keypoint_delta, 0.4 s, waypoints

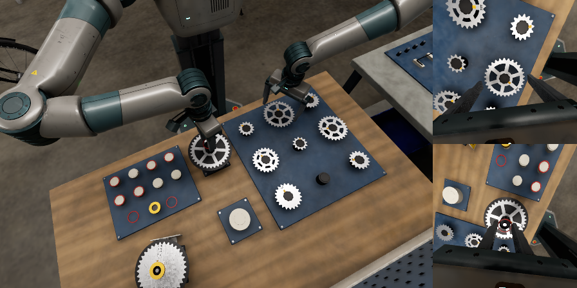R -66 649 316, 4 100 -4, -57 6 82, 39. L 210 737 496, 0 100 0, -79 0 62, 128. Base. Camera 799, -5 90 43, 100 6 0

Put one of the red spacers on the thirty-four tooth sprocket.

R499506500493501509504499493 L498509499 B500500500
